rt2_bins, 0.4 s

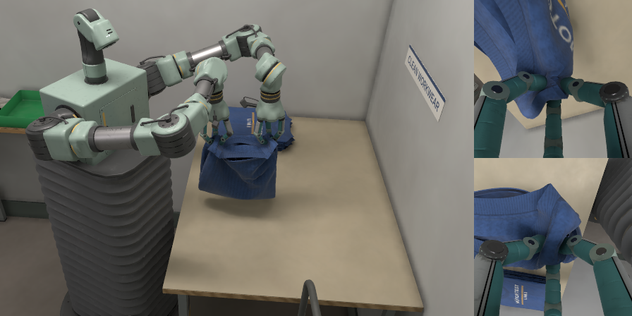R 346 162 1121, 6 4 -100, -100 -7 -6, 10, tips 0 -16 144, 8 6 143, -11 6 143. L 489 258 1121, 6 4 -100, -56 83 0, 8, tips 0 17 144, 16 -6 144, -2 0 144. Base. Camera 974 -894 1936, -38 72 -58, 87 49 4

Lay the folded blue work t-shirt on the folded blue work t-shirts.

0 144 145 147 140 111 152 238 128 128 128 128 128 128 128 128 128 134 158 147 140 112 152 230 128 128 128 128 128 128 128 128 128 128 128 128
